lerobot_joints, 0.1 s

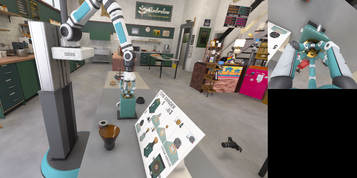R joints 21 43 113 0 23 -90, 497 -164 198, 0 0 -100, 35 94 0, 36, tips 0 -26 147, 24 -8 147, 15 21 147, -15 20 146, -25 -8 147. Torso joints 871. Base. Camera 497 -1013 521, 5 94 -33, 100 -3 6
{"j1.pos": 20.6, "j2.pos": 43.4, "j3.pos": 113.5, "j4.pos": 0.0, "j5.pos": 23.1, "j6.pos": -90.0, "grip.pos": 23, "thumb_x.pos": 0.0, "thumb_y.pos": -26.2, "thumb_z.pos": 146.8, "index_x.pos": 24.5, "index_y.pos": -7.6, "index_z.pos": 146.5, "middle_x.pos": 15.4, "middle_y.pos": 20.7, "middle_z.pos": 146.5, "ring_x.pos": -15.0, "ring_y.pos": 20.5, "ring_z.pos": 146.4, "little_x.pos": -24.8, "little_y.pos": -7.9, "little_z.pos": 146.9, "t1.pos": 870.7, "forward.pos": 0.0, "left.pos": 0.0, "turn_left.pos": 0.0}

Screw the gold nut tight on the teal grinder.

{"j1.pos": 20.5, "j2.pos": 43.3, "j3.pos": 113.7, "j4.pos": -0.2, "j5.pos": 22.5, "j6.pos": -115.8, "grip.pos": 23, "thumb_x.pos": 0.0, "thumb_y.pos": -26.7, "thumb_z.pos": 146.9, "index_x.pos": 24.3, "index_y.pos": -7.7, "index_z.pos": 146.5, "middle_x.pos": 14.9, "middle_y.pos": 20.5, "middle_z.pos": 146.6, "ring_x.pos": -15.1, "ring_y.pos": 21.4, "ring_z.pos": 145.8, "little_x.pos": -24.6, "little_y.pos": -7.9, "little_z.pos": 146.9, "t1.pos": 870.6, "forward.pos": -0.1, "left.pos": 0.0, "turn_left.pos": 0.0}
